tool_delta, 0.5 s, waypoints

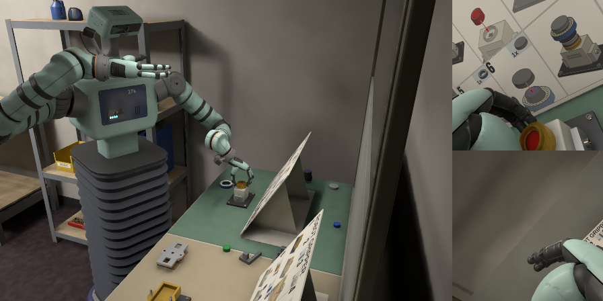R -182 143 940, 69 -5 72, 71 22 -67, 81, tips 13 -10 103, 18 89 104, 3 90 105. L 62 663 1270, 0 100 -1, -100 0 -5, 38, tips 13 -14 105, 20 -64 106, 5 -65 106. Base. Camera 1589, 0 38 92, 100 0 0

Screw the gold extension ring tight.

R500499501499500500500 L500499500500499512479t504461485i498521494m500520493 B500500500
